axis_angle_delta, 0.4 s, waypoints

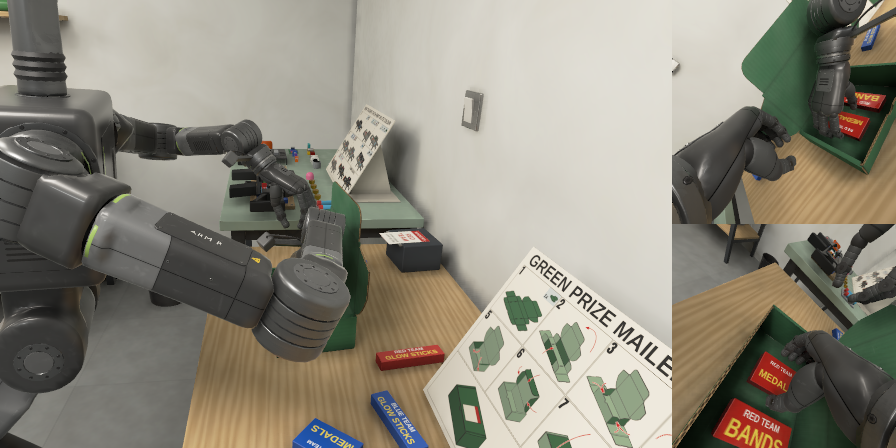R 417 61 821, 0 1 -100, 7 100 1, 66, tips 15 6 125, 21 87 126, 4 87 125, -12 87 122, -28 89 109. L 431 190 941, 12 -8 -99, -81 57 -15, 22, tips 15 -29 124, 21 -65 125, 4 -65 125, -12 -65 121, -28 -67 109. Base. Camera 175 -806 1325, 32 88 -35, 94 -32 4

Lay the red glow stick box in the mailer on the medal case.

right position: -0.5 -4.3 8.3; rotation: -0.81 0.59 0.02 0.2; gripper: 6.7; thumb: 0.0 0.0 0.0; index: 0.0 0.0 0.0; middle: 0.0 0.0 0.0; ring: 0.0 0.0 0.0; little: 0.0 0.1 0.0
left position: 0.0 0.0 0.0; rotation: 0.81 -0.58 0.11 0.1; gripper: 2.2; thumb: 0.0 0.1 -0.1; index: 0.0 0.1 0.0; middle: 0.0 0.0 0.0; ring: 0.0 0.0 0.0; little: 0.0 0.0 0.0
base: 0.0 0.0 0.0
